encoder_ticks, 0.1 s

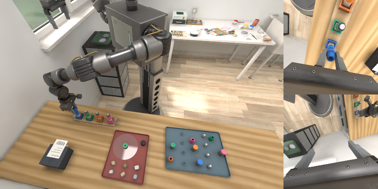R joints 159 25 -121 116 -74 54 -138, 389 -228 1352, 1 -9 -100, 79 61 -5, 110. L joints 88 -11 -123 51 -62 18 115, 597 9 905, 0 0 -100, 67 74 0, 27. Torso joints 825. Base. Camera 522 675 1646, -39 -50 -78, -78 63 -2
3851,2334,667,3371,1209,2664,472,110,3048,1927,648,2629,1343,2254,3357,27,825,0,0,2048

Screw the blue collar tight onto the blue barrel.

3850,2333,666,3369,1209,2663,471,110,3060,1920,602,2643,1382,2286,3048,0,825,0,0,2048
